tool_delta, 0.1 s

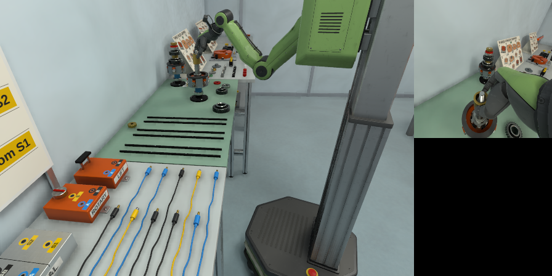R -63 270 1274, -44 88 -17, -34 0 94, 19, tips 15 24 124, 16 69 125, 7 45 63, -10 43 56. Base. Camera 1303, -2 51 86, 100 4 0

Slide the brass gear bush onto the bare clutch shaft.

R485500528500500500485t503521494i502481494m500500500r500500500 B500500500
